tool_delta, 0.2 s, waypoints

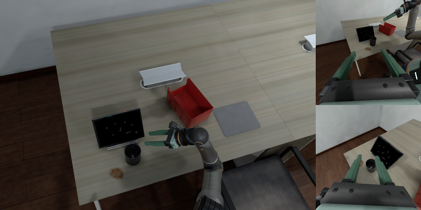R 27 1060 493, -81 55 19, 31 13 94, 42. L -181 1023 76, 14 40 91, 99 -12 -10, 80. Camera 1372, 5 85 53, 100 -6 0

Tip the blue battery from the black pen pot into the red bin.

R470526537505493489500 L500500500
